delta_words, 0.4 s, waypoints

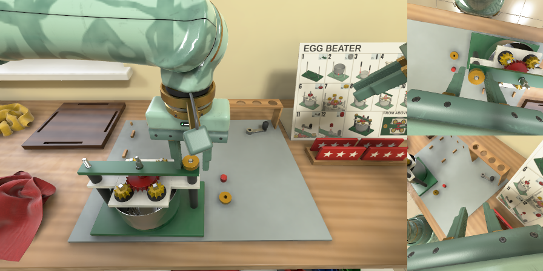R 319 188 347, -53 79 30, 50 0 87, 32. L -21 263 222, -1 100 1, -100 -1 6, 38. Base. Head 0 42. Camera 1280, 0 67 74, 100 0 0

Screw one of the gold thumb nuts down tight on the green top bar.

R right 0 L left 2 up 1 near 1 tipaway 1 ccw 49 B500500500
